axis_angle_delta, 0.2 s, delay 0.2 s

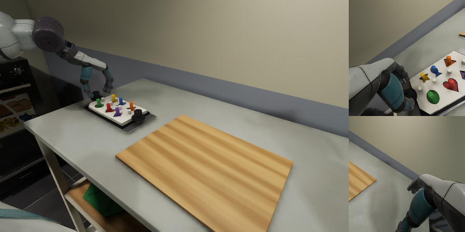R 383 -622 232, 1 0 -100, 94 -34 0, 119, tips 21 -14 152, 30 130 154, 6 130 155. L 763 215 53, 0 0 -100, -94 34 0, 53, tips 21 -21 153, 33 -94 155, 9 -95 155. Camera 175 -281 362, 83 24 -51, 29 -96 3

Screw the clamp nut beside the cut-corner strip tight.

right position: 0.0 0.0 0.0; thumb: 0.0 0.0 0.0; index: 0.0 0.0 0.0; middle: 0.0 0.0 0.0
left position: 2.9 -2.0 0.0; rotation: 0.72 -0.68 0.14 0.1; gripper: 5.1; thumb: 0.1 -0.1 0.1; index: 0.0 0.0 0.0; middle: 0.0 0.0 0.0
